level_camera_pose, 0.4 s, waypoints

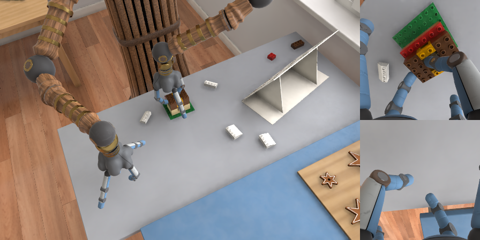R -319 1074 540, 0 100 0, 89 0 -46, 41, tips 0 -31 179, 144 0 159, 0 30 178, -146 0 158. L -149 1104 930, 0 100 0, 85 0 52, 30, tips 0 25 178, 115 0 177, 0 -24 179, -121 0 176. Base. Camera 1197, -8 81 59, 100 9 0
R420768385500600500589500454041t500500500i500500500m500500500r500500500 L463776483500600500585500552030t500500500i500500500m500500500r500500500 B500500500

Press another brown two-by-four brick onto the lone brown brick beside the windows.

Ri502500498 L463776483500600500585500552042t500505501i519500489m500494500r482500489
